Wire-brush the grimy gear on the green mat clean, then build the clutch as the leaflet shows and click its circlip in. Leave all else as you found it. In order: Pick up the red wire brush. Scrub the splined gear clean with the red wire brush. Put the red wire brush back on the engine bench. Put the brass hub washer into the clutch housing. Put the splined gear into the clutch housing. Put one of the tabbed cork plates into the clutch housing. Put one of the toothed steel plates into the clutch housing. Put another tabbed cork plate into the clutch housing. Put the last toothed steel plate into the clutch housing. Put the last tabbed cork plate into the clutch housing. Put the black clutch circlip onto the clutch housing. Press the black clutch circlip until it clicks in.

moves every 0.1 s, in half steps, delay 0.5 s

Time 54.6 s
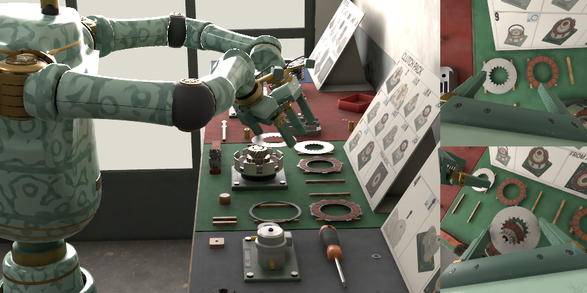C518 R521631656542584535565500424103e480585567 L554640704550586485472500404110e465584750

hold
hold
hold
R500500500
R500500500 L500500500
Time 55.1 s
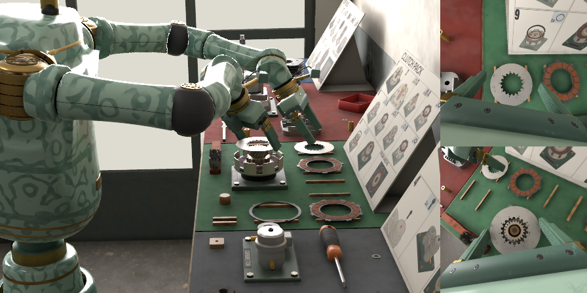C518 R517634658539584538569500428103e480586567 L557647708552584486473500404110e465587749

hold
hold
hold
R498504500
R498510500
R498516500
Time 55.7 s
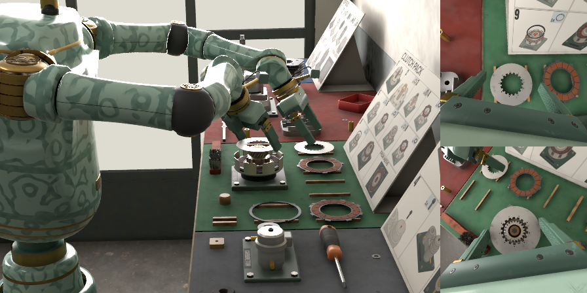C518 R517635659539584538569500428103e480586568 L557647708552584486474500404110e465587749

R498518500
R498520500
R498520500
R498516500
R498510500
hold
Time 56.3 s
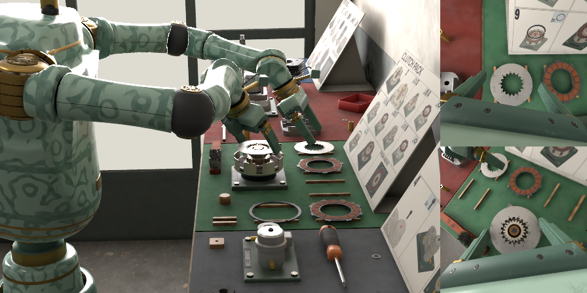C518 R517637659539584537569500428103e479588568 L557647708552584486474500404110e465587749

hold
hold
hold
R500500500500500500510
R500500500500500500504
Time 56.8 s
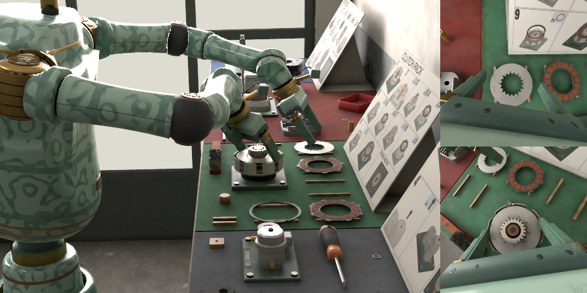C518 R517642659539584537569500428103e479591568 L557647708552584486474500404110e465587749

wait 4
R501458496500500500503 L498510498498500500500
R508424487500502500500 L498524498
R528438462500514502500 L498532500
R548478436499528504500 L498532500
R561504416497536506500 L500520500
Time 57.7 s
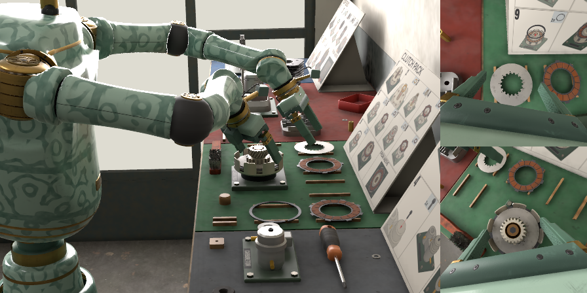C518 R517642659539584538569500428107e479591568 L557647708552584486474500404110e465587749

R564516411497538506500
R564518409497538506500 L498498500
R564518409497538504500
R567518407497538504500
R564520409497536506500
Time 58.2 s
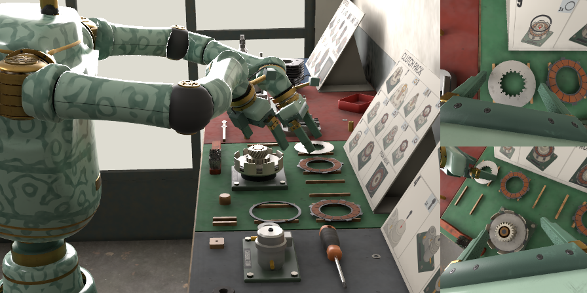C518 R524631649542585532559501419110e479584562 L557654708552584485474500404110e465591748

R565520407497538506500
R562522412497538506500
R547540430497534504500
R531556452497530504500
R514540476498518502500
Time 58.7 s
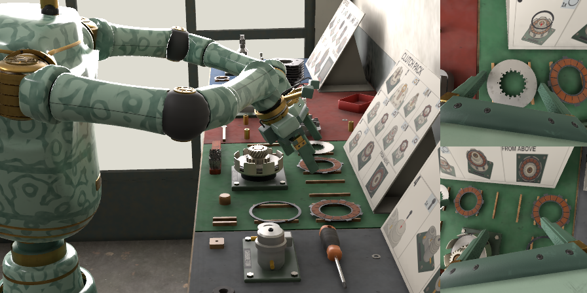C518 R542637624546588514527502404110e477585556 L557654708552584485474500404110e465591748

R503514494
hold
hold
hold
hold
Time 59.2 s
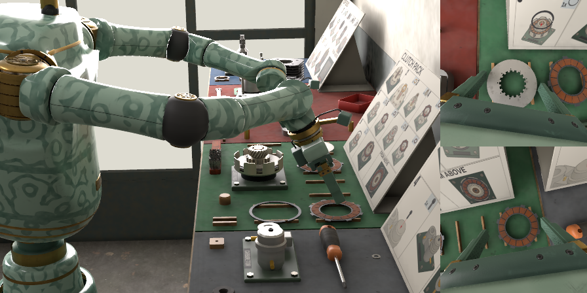C518 R555647606543590499497501400110e477589559 L557654708552584485474500404110e465591748

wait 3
R500508502 L500498500500500500480
R498520502
R498530502
R498530500
R498518500
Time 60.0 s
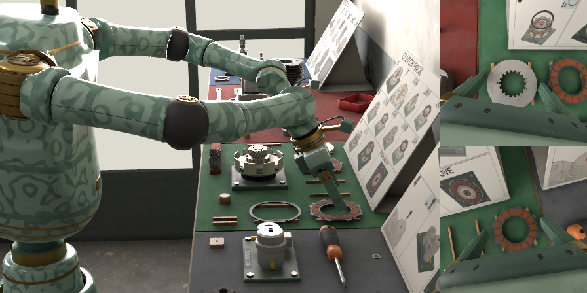C518 R555648606543590498496500400110e477589559 L557654708552584485474500404110e465591748

R500506500500502500500
hold
hold
R498498500
hold
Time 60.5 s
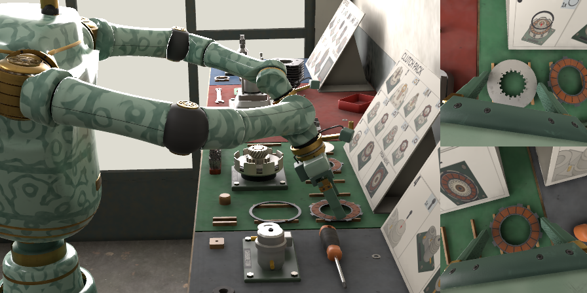C518 R555654606543590498496500400110e477593560 L557654708552584485474500404101e465591748

R498498500500500500482
hold
hold
hold
hold
hold
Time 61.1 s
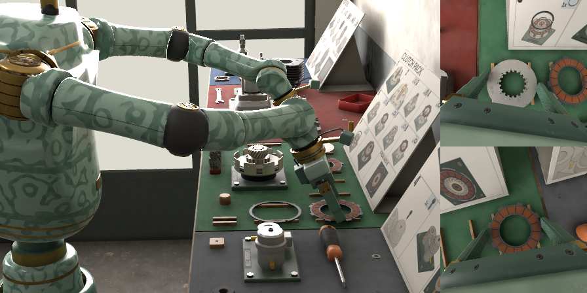C518 R555654606543590498495500400106e477593560 L557654708552584485474500404101e465591748

hold
hold
R498498498
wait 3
R493466507500498500500
R485436518500496500500
R467432544500490500500
R451446570500484500500
R441454580500482500500
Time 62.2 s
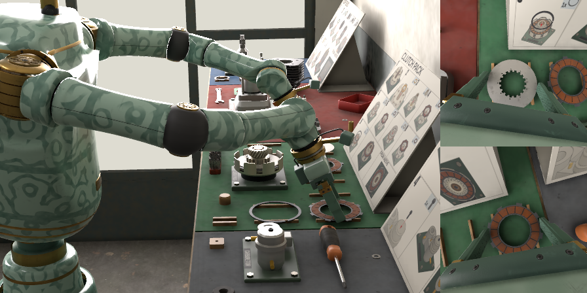C518 R555654606543590498495500400106e477593560 L557654708552584485474500404101e465591748

R439456584500480500500
R439456586500480500500
R439456586500480500500
R436464587500480500500
R436478587500480502500
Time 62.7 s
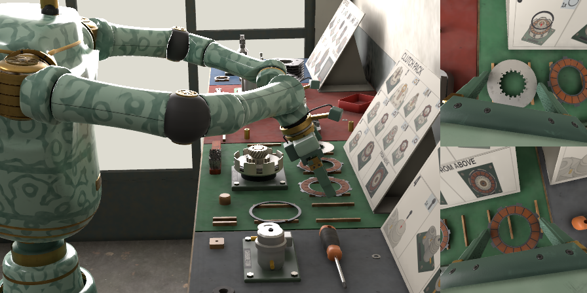C518 R547641617543590502504500400105e478585560 L557654708552584485474500404101e465591748

R436488589500480500500
R436496587500480500500
R447510573500484500500
R462522551502488500500
R480518525
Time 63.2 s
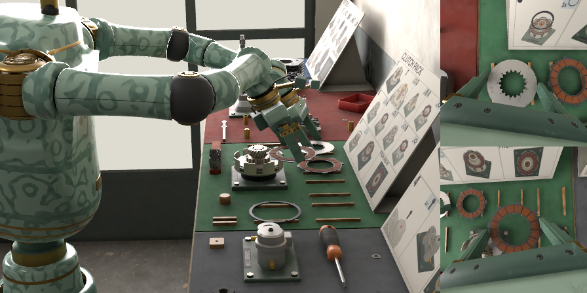C518 R531631639543590509522500402105e480579569 L557654708552584485474500404101e465591748

R493506507
hold
R498498500
R498500500
R496514499498504500500
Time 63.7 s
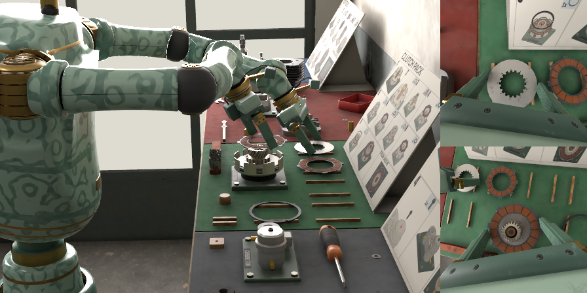C518 R517633658541590515536500407105e481581579 L557654708552584485474500404101e465591748

R494528499498508500500
R494530499
R496522499
R498512498
hold
hold
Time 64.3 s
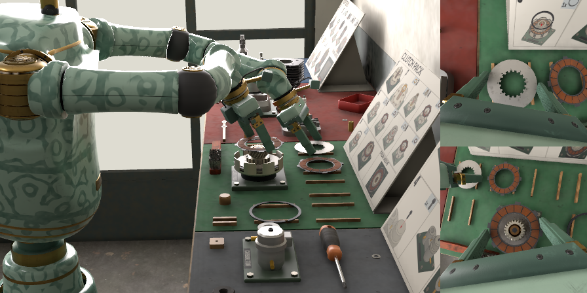C518 R517636658541590514534499406105e481582580 L557654708552584485474500404101e465591748

hold
R498498500500500500510
hold
hold
hold
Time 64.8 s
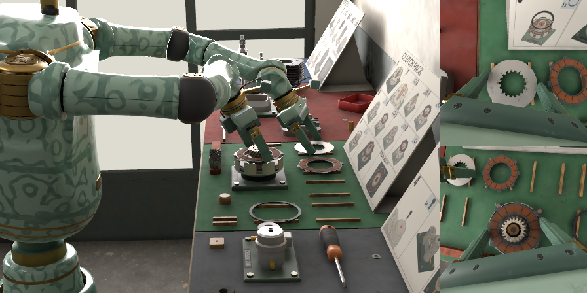C518 R516640658541590514532499405105e481584580 L557654708552584485474500404101e465591748

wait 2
R501464496500500500460 L493468493500502500500
R502434488500498500460 L485438482500504500500
R502448462500488500473 L464434456500512500500
R506482436500476502500 L445448433500520500500
R510508419500468502500 L437456420500524500500
R509518412498466502500 L436458417500524502500
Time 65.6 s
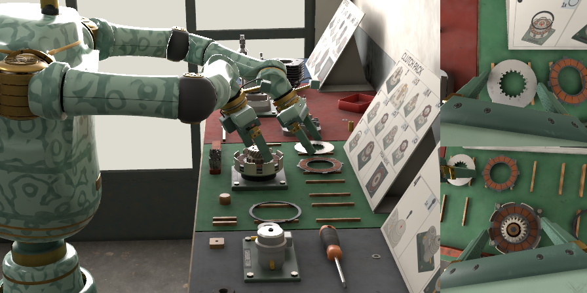C518 R516639658541590513532499405109e481582579 L557654708552584485473500404101e465590749

R507520412498466502500 L434458415500526502500
R507518412499468504500 L434458415500526500500e507476497
R510520408499468504500 L432466415498526500500e509478491
R510522408498468502500 L430476413498526502500
R509520410498466502500 L429484410500526502500
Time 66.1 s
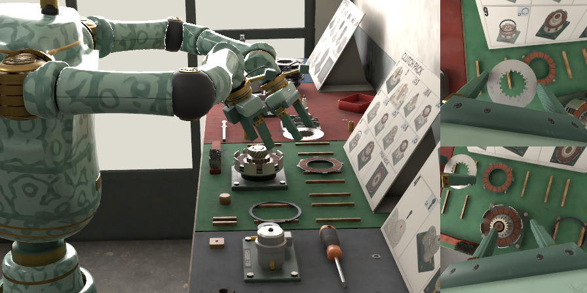C518 R518632643537590521549499413069e479580560 L545639693550584478459500409101e463583752

R507524414498468502500 L430494415500526502500
R506542434500470502500 L444510431500522500500
R502556460500474502500 L459522449500516500500
R501540482 L478518474
R499512494498496500500
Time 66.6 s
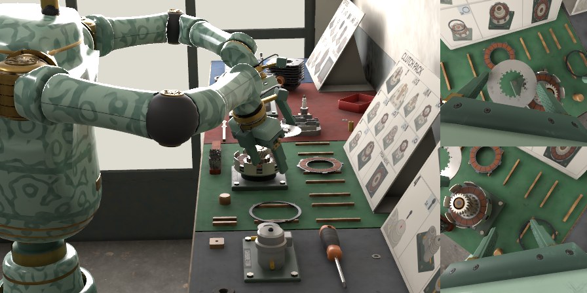C518 R521638620528591529573499432069e470583539 L528630670544584467439500420101e466579749

R498500500
hold
hold
hold
hold
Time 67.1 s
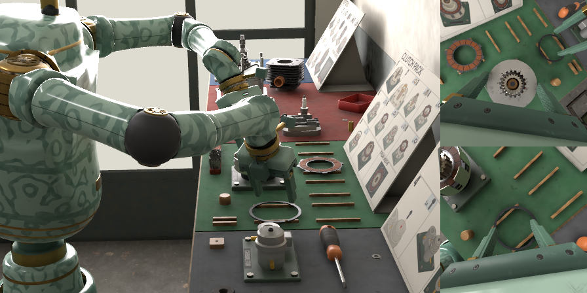C518 R522648607520592534586500449069e466587533 L517633657538584462429500430101e469581745

L500500502
hold
hold
hold
R498510500 L498504500498502500500
R498524500 L498510500
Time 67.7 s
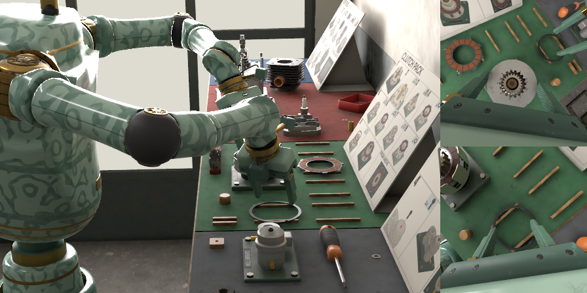C518 R522648607520592534586500449069e466587533 L517633657538584461429500430101e469581745

R498532500 L498516500
R500532500 L498520500
R500520500 L498522500
L500520500
L500514500
L498510500
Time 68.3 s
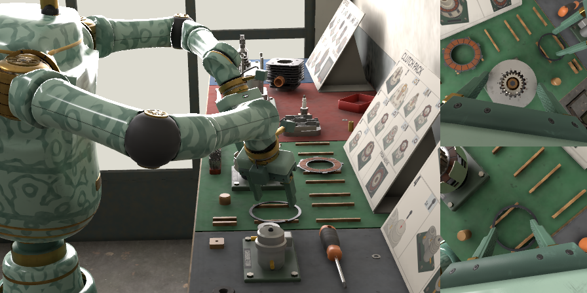C518 R522651607520592534586500449069e466589534 L517635657538584460428499430101e469583745

L498504500
hold
hold
hold
hold
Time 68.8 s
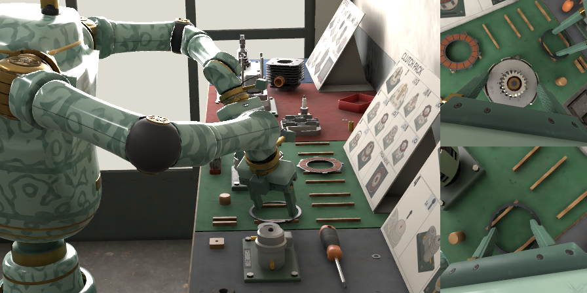C518 R522655607520592533586500449069e466591534 L517640657538584460428499430101e469585745

hold
hold
R498500500 L498498500
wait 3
R498498500500500500514 L498498500500500500510
L498498500500500500505
R500498500
hold
hold
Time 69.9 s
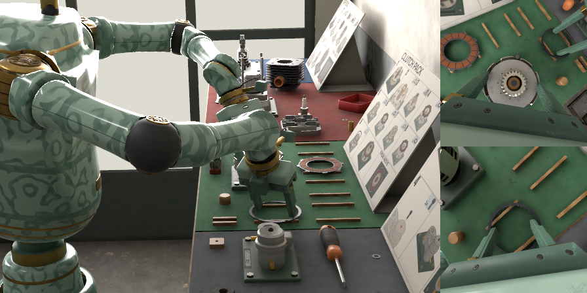C518 R522655607520592533586500449069e466591534 L517641657538584460428499430101e469586745

hold
L502462500500500500504
L510428503500498500500
L528440512502490502500
L553476524503482505500
L574506531505476507500e515490480
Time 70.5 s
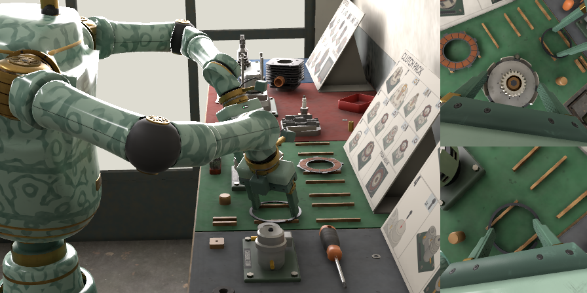C518 R522655607520592533586500449079e466591534 L517641657538584460428499430106e469586745

L585520537505472507500e518496474
L589524538505472505500
L587524539505472505500
L587526539505470505500
L585530539505470505500
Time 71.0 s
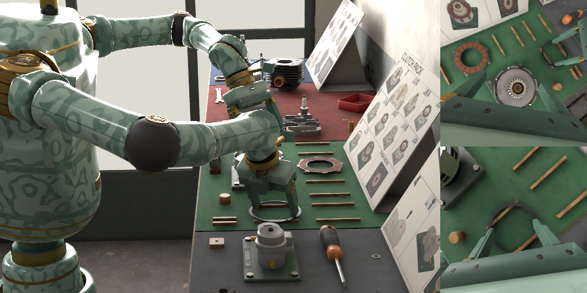C518 R522655607520592533586500449079e466591534 L525631660539585465435499424110e471579743

L564546530505474505500
L540558518504480503500
L517542509502488500500
hold
hold
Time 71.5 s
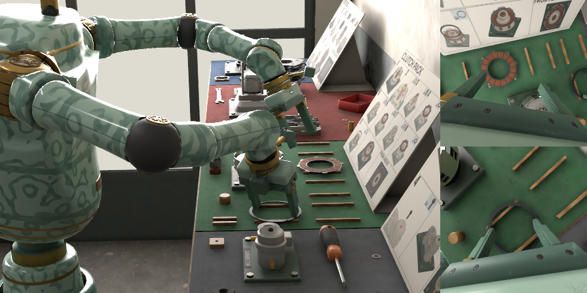C518 R522655607520592533586500449079e466591534 L549637671541589479457499410110e477581732

L498500500
L500500500
hold
L500506500
L498518500500500502500
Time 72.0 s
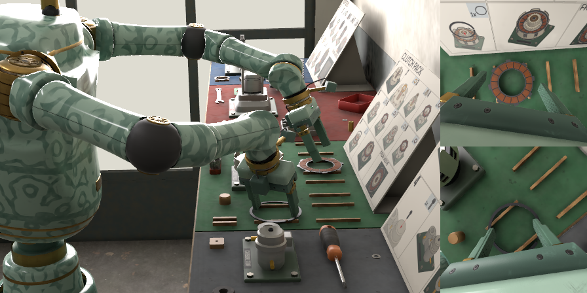C518 R522655607520592533586500449079e466591534 L557647674541590486469499405110e479585727

L498528500
L500532500
L500526500
L498512500
L498502500
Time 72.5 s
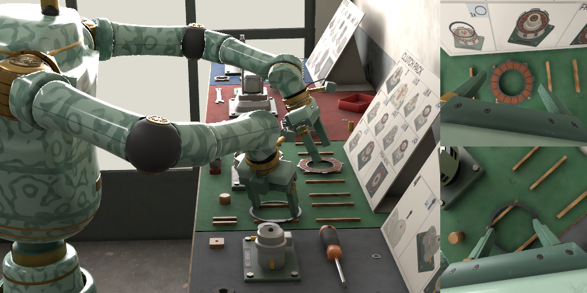C518 R522655607520592533586500449079e466591534 L557648674541590486469500405110e479587726

hold
hold
L500498500498500500482
hold
hold
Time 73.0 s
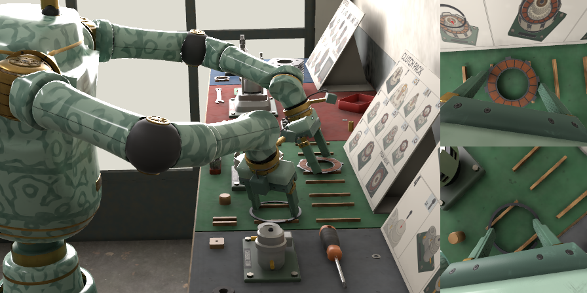C518 R522655607520592533586500449079e466591534 L557654674540591486469499405110e479589725

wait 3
L494466499
L486436496
L466422487500504500500
L445426476502506500500
L435430472502506500500
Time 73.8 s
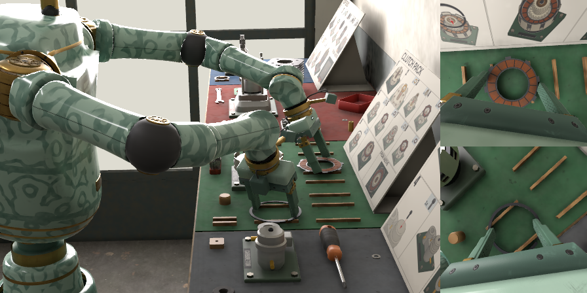C518 R522655607520592533586500449079e466591534 L557654674540591485469499405106e479590726

L430436469500504500500
L420456466500504500500
L411476462500506500500
L407490462500506502500
L409498462500506502500
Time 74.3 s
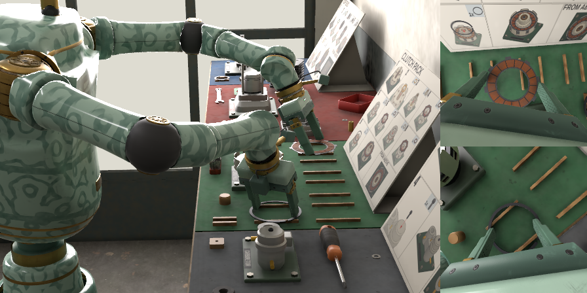C518 R522655607520592534586500449079e466591534 L549638670541590485466499406106e477579732

L428512469
L449524478500504500500
L471520490
hold
hold
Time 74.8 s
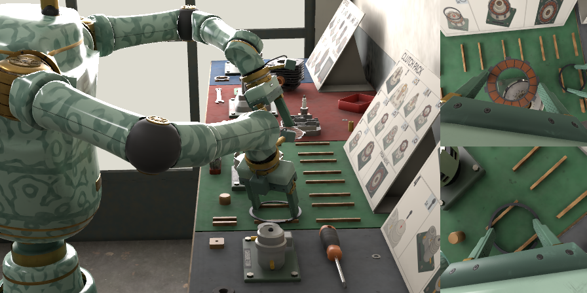C518 R522655607520592534586500449079e466591534 L527629661541590483462500407106e475575736

hold
L498514498502500500500
L498528498
L498530498e503510494
L498524500
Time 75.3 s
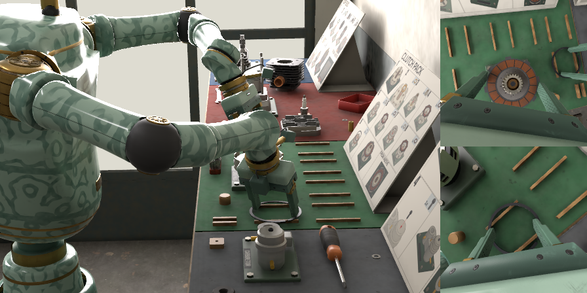C518 R522655607520592533586500449079e466591534 L518633657540590482460500408106e475576736

L498510500
hold
hold
L498500502500500500510
hold
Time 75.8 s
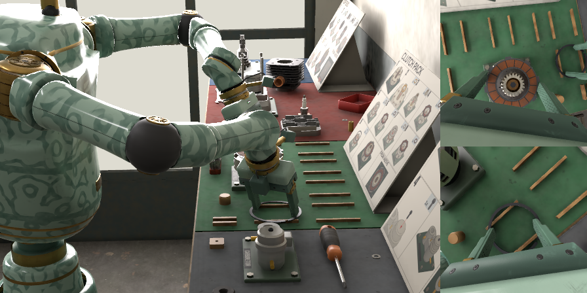C518 R522655607520592533586500449079e466591534 L518639657540590483460500408106e475578735

hold
hold
hold
hold
R497468506500500500507 L500460502
R498440516 L499424510
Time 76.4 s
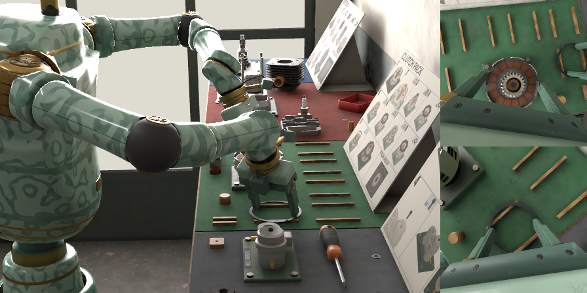C518 R522655607520592533586500449079e466591534 L518639657540590483460500408110e475579735

R494432542 L491430535500502500500
R490442569500502500500 L483458562500504502500
R491448586 L479480584500506502500
R491450590500502500500 L480488594500508500500
R489452589 L477490598500508500500
R489460589500502500500 L476492595500508502500
R488476593 L476492595502508502500
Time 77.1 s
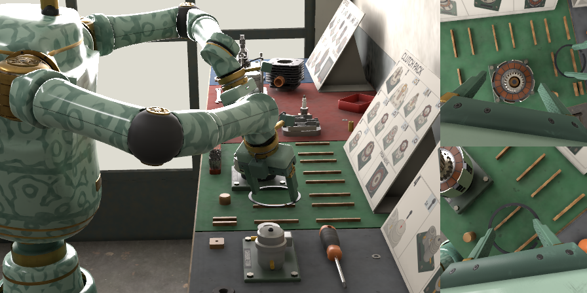C518 R521644613520592534586500449080e469585538 L516628662540590483459500409110e471572743

R487488597500502500500 L477492598502506502500
R488496595 L477492598500506502500
R489504587500502498500 L478494590500508500500
R491522559 L486496554
R496538528 L495498519
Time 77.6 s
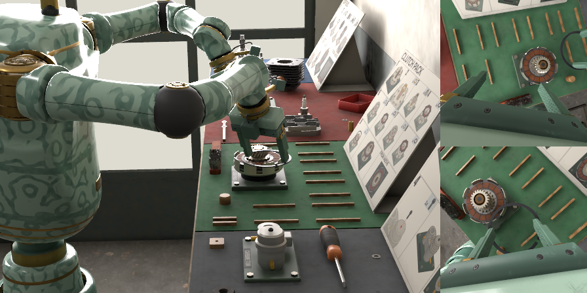C518 R519632637521592533585500447080e478580556 L511624687538590479453500412110e451573763

R501528506
R500510500 L500498498
hold
hold
R498502498502500500500
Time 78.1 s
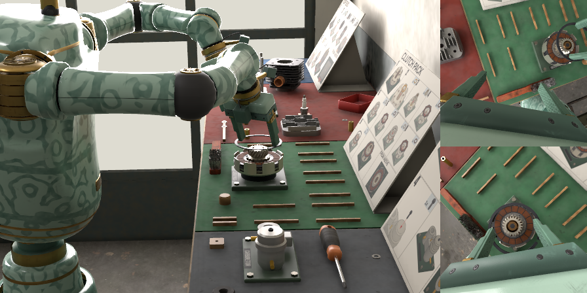C518 R516635658521592532584499446080e481582572 L506623708537590477448500415110e435574772

R500510498506500499500
R500516498509500497500
R498516498507500497500
R498514498
R500508500
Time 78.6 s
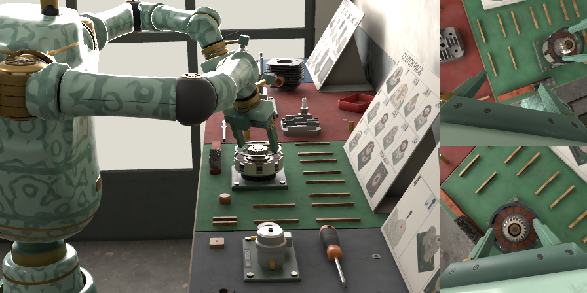C518 R516637659521592533584500446080e481583572 L506623708536590478448500414110e435574772

hold
hold
R498500498500500500492
hold
hold
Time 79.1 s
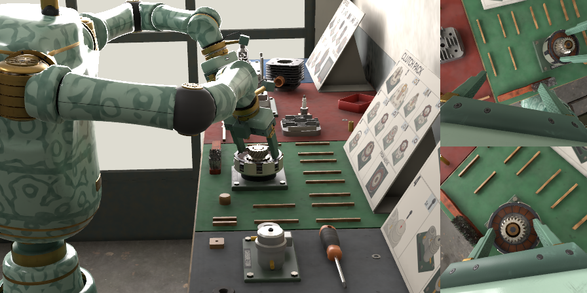C518 R516641658523590537584501446080e480587570 L506623708536591478448500414110e435574772

hold
R500498502
R501492504
R503484509
hold
